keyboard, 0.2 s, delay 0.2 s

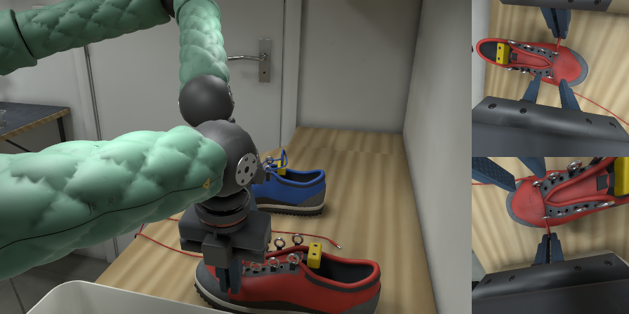R -13 386 467, 5 99 16, 96 0 -28, 4. L 3 359 567, 25 91 -34, -91 34 25, 36. Base. Camera 467, 0 38 92, 100 1 0

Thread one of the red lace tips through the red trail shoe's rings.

R> a2 r2 s6 k2 e1 j1 x4
